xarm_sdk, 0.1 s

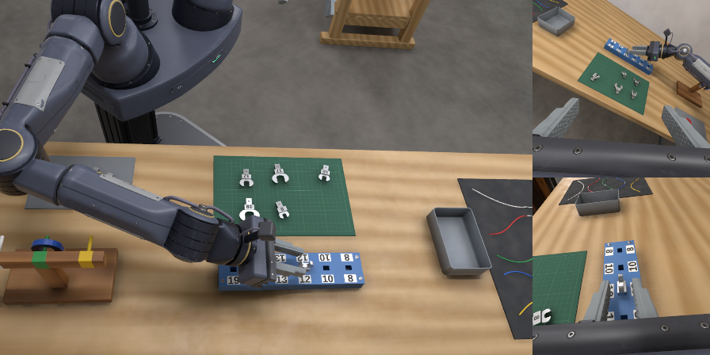R 660 -297 64, 65 54 -53, 63 -78 -1, 29. L 384 84 274, 52 -65 -56, -55 -75 36, 110. Camera 714 -632 806, -23 50 -83, 80 58 13
right.set_servo_cartesian([660.4, -296.7, 64.5, -178.5, -57.8, 37.9])
right.set_gripper_position(221)
left.set_servo_cartesian([383.6, 84.3, 274.5, 147.2, -48.4, -10.5])
left.set_gripper_position(850)

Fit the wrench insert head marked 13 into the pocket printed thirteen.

right.set_servo_cartesian([663.1, -294.4, 59.9, -179.2, -57.9, 38.7])
left.set_servo_cartesian([383.4, 84.5, 274.5, 147.2, -48.5, -10.4])
